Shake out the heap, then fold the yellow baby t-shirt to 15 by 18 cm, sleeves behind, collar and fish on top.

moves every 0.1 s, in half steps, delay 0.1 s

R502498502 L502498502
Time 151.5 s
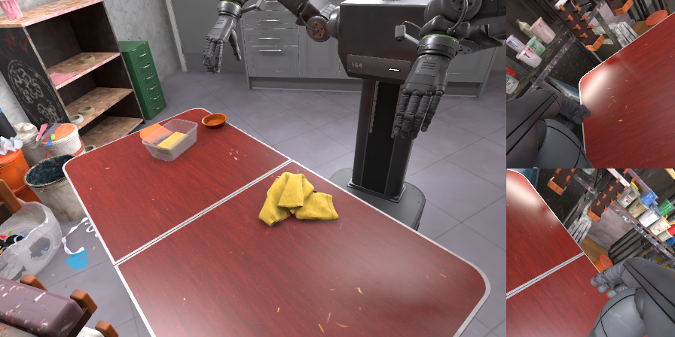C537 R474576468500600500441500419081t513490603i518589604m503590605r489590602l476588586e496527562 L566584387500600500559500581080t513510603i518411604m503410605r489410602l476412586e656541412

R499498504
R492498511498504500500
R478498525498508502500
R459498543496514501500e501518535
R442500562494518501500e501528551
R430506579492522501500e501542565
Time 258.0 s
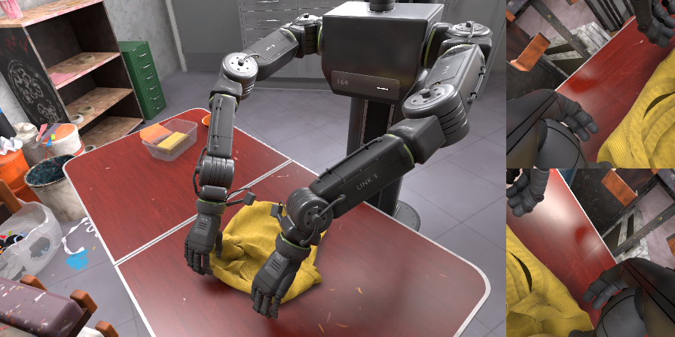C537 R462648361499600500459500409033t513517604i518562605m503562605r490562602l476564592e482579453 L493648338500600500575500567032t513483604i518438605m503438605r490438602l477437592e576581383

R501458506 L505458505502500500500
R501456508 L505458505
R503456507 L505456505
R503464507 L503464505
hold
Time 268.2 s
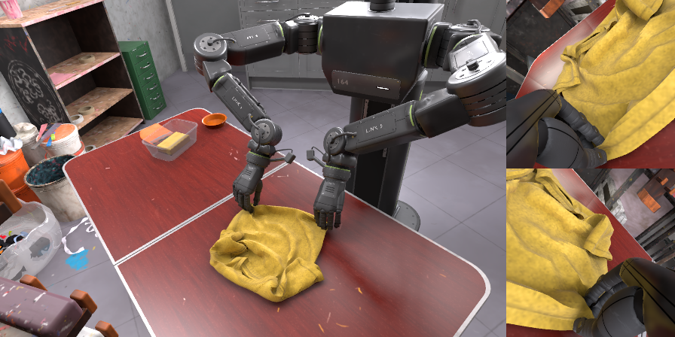C537 R483654408498600497437496423006t513530605i517551605m503545606r489542603l477546592e462573482 L527654389499600499546501589001t512470605i518456606m503455605r490456602l477454592e590567376

R502506502t500506499i500495500m500494499 L502506500m500506499r500505500l500504500
Rt500508499i500495500 Lt502480493i498510496m501507497
Rt500505499i500494500m500498499 Lt505465484i497517492m502509495
Ri500497500m500497499 Lt507455474i496522488m502512493
Rt502521492i499490496m501492496 Li497523487
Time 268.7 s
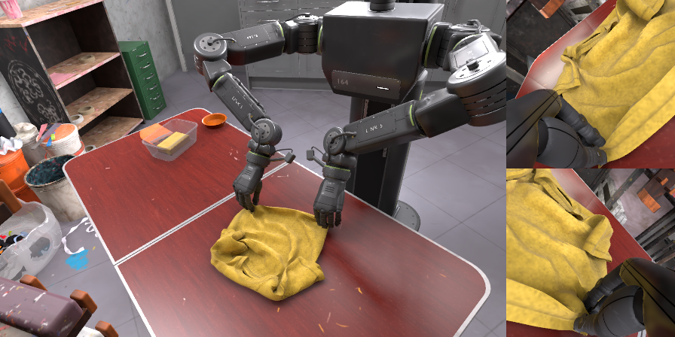C537 R483654408498600497437497423001t513531606i518547606m503542606r489538602l477540592e462573482 L527653389499600499546501589000t512469606i518458605m504459606r490462602l477460592e590567376

Rt504534483i499483491m502488494
Rt506542474i498478488m502485492
hold
Rm503486492 Lt507459474
R502506502
Li497523487
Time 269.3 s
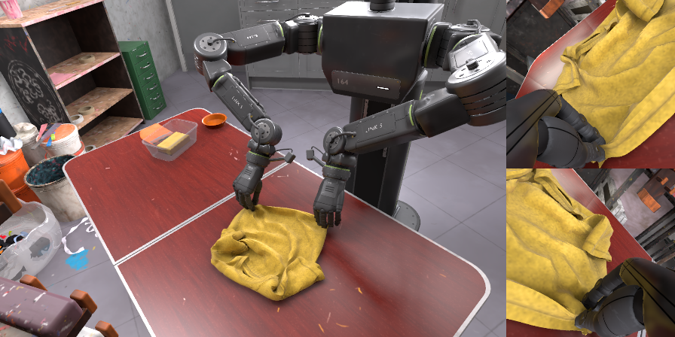C537 R483654408498600497437497423000t514534605i518545605m503541606r489538602l477540592e462573482 L527653389499600499546501589000t511466605i518458605m503458606r490462602l477460592e590567376

R502498502 L502496498
R501486504502500500500 L502484498500502498500
R501470504 L501466496
R501454504504498499500 L501450494500504498500
R500442502 L499440490500506500500m502513492
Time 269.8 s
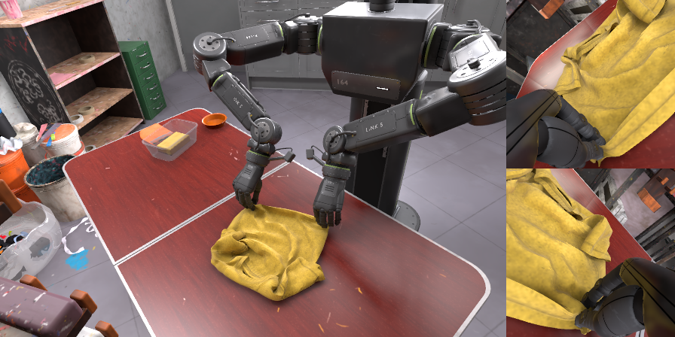C537 R483652408498600498437497423000t514535605i518545606m503541606r489538602l477540592e462572483 L527652389500600500546500589000t511464605i518459605m503458607r490462602l477460592e591565376

R500438500504496499500 L498436484500508500500e526454500
R499434496502496498500e500458512 L493434477500508500500e528452500
R497434493502494498500e503456510 L492434469500508500500e530454500
R495434491 L491436464500508500500e530460500
R496438489502494500500 L489440462500508500500e530464500
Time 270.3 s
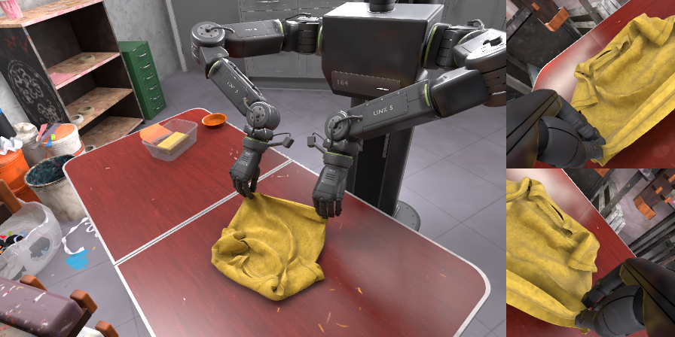C537 R483641408500600500438500421000t514535605i518545606m503541606r489538602l477540592e461565486 L526640385500600500550500586000t511464604i518458605m502458607r490462602l477460592e596557376

R497444490 L489448462500508500500e524472501
R497454490500496500500 L491458464e520478501
R497466492 L494472475500504500500
R499480496
Ri497479489
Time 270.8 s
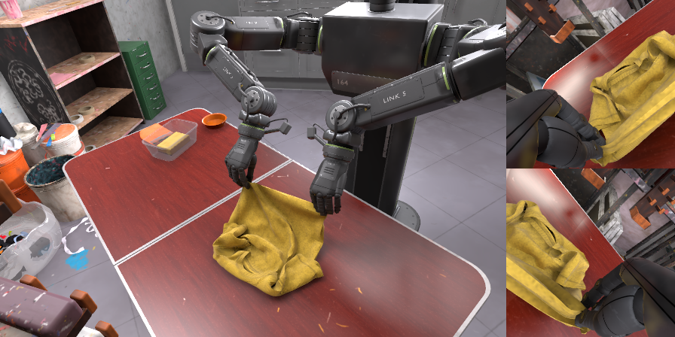C537 R482631406500600500441500419000t514535605i519545606m503541606r489538602l477540592e462559487 L524631378500600500554500584000t511464604i518458605m502458607r490462602l477460592e601551376

hold
L502498500
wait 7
R502496500 L502496500
R500480498 L501480496
R497462493 L497462492
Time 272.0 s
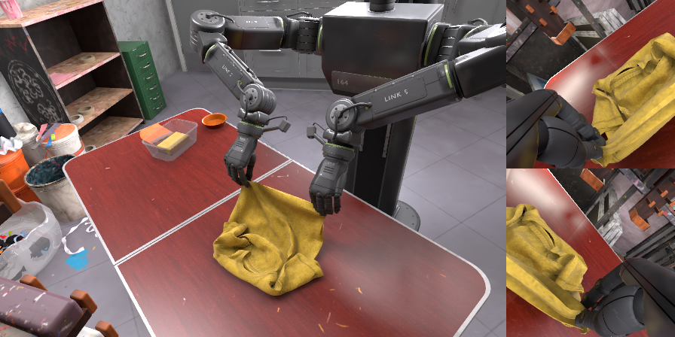C537 R482630405500600500441500419000t514535605i519545606m503541606r489538602l477540592e462559487 L524630378500600500555500584000t511464604i518458605m502458607r490462602l477460592e601551376

R496440489 L494440487500502500500
R494424487 L492424485
R494408483 L491408480e520458513
R493398481e514454502 L491398478500502500500e522454515
R491390478e516450500 L489388476e520452517
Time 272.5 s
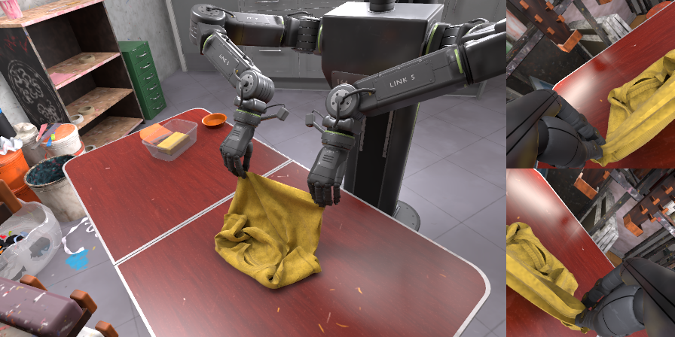C537 R481619403500600500441500419000t514535605i519545606m503541606r489538602l477540592e463554488 L523619375501600500555500583000t511463604i518458605m502457607r490462602l477460592e604546377

R491382476e518448499 L490382474500504500500e520456517
R489376476e521452497 L488378474e516458518
R492372475e523454493 L488374472e514462518
R492370475e524454491 L488370472500502502500t508463476e507464519
R491370476e532446488 L488370472e503466521
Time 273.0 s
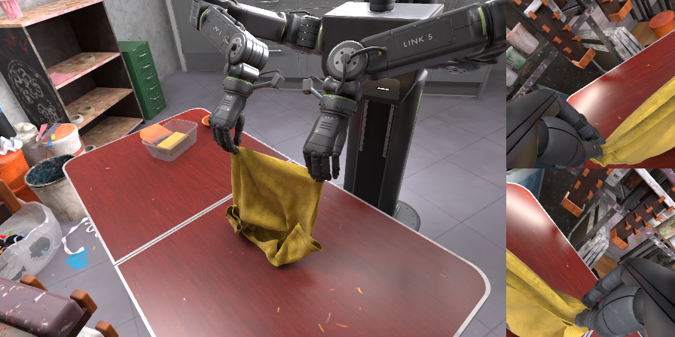C537 R479597398500600500441500419000t514535605i519545606m503541606r489538602l477540592e466545489 L520597370501600500556499583000t511463604i518458605m502457607r490462602l477460592e608537380

R491372476e538440487 L488370474500504502500e495468521
R491374476e544436486 L488374474e490462527
R491378476e547436483 L487378476e483458532
R491384478e549440481 L489384476500502500500e479460533
R491392480e549446481 L489394478e476460537
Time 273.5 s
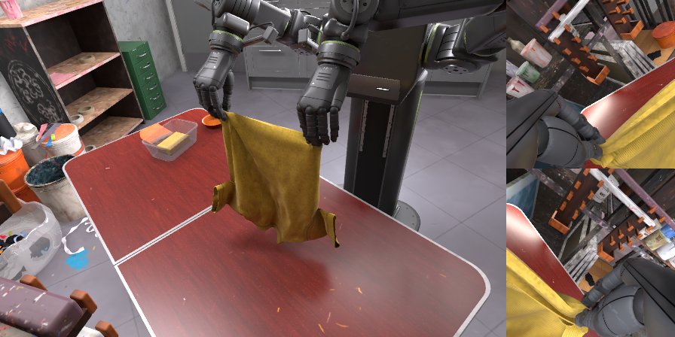C537 R477573393500600500441501419000t514535605i519545606m503541607r489538602l477540592e473533487 L517573364500600501558500582000t511463604i518458605m502457607r490462602l477460592e607530385

R492402483e546456478 L491402480498502500500e475464535
R494414485e542464478 L492414483e473472530
R496428487e539468479 L494428485e476478525
R499450492 L497450492500502502500e483486518
hold
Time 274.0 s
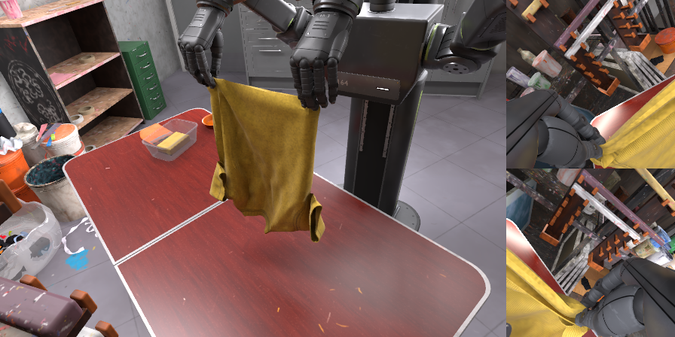C537 R475555390500600500441500419000t514536605i519545606m503541607r489538602l477540592e482524483 L515555360501600500559499581000t511463604i518458605m502457607r490462602l477460592e603523391

hold
hold
hold
hold
L502498502
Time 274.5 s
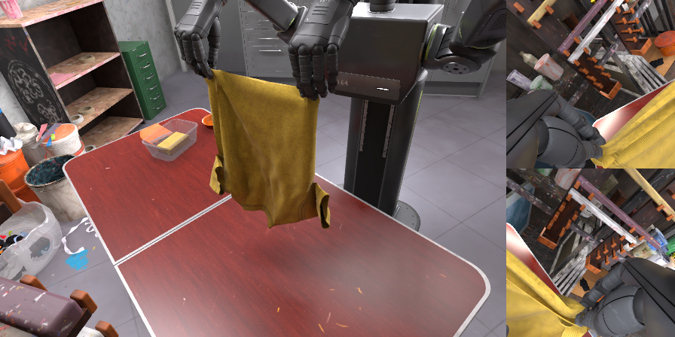C537 R475552389500600500441500419000t514536605i519545606m503541607r489538602l477540592e484523482 L515552360500600500559500580000t511463604i518458605m502457607r490462602l477460592e602522393

hold
hold
hold
hold
hold
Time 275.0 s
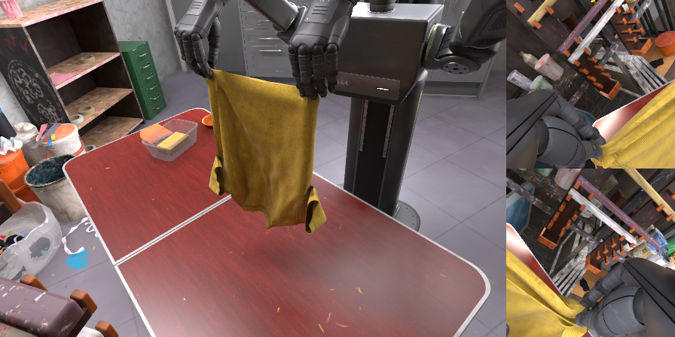C537 R475552389500600500441500419000t514536605i519545606m503541607r489538602l477540592e484523483 L515551360500600500559500581000t511463604i518458605m502457607r490462602l477460592e602522393

R500450502e524482487 L502450500498500500500e480482523
R501422506e537474485 L503422505e474470537
R512488518e512482512 L512488518498498500500e504474525
R520586531e479502535 L520584529e535492497
R508576513e479510519 L508576513e522502491
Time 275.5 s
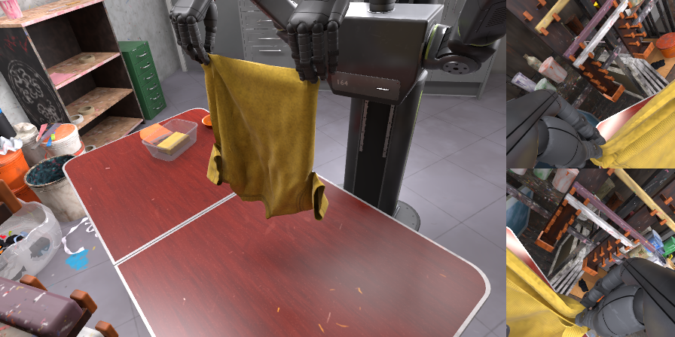C537 R475545389500600500441500419000t514536605i519545606m503541607r489538602l477540592e487520482 L515545360500600500559500581000t511463604i518458605m502457607r490462602l477460592e601519397

R486490484e508506475 L488492482e475502504
R470392457e543500425 L470394457e420506525
R482418473e530498448 L482418473
R507510507e496502501 L507510509
R530606541e462506553 L530604541
